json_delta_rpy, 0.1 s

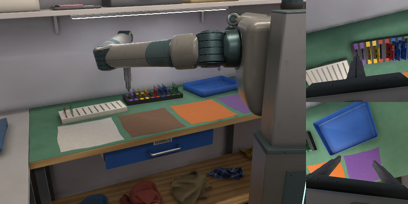R 668 29 160, 0 0 -100, 0 -100 0, 128. L 604 594 88, 0 0 -100, 35 -94 0, 1. Base. Camera -877 389 534, 94 5 -34, 4 -100 -4

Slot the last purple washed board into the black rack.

{"left": {"position": {"x": 0.0, "y": -1.0, "z": -2.6}}}
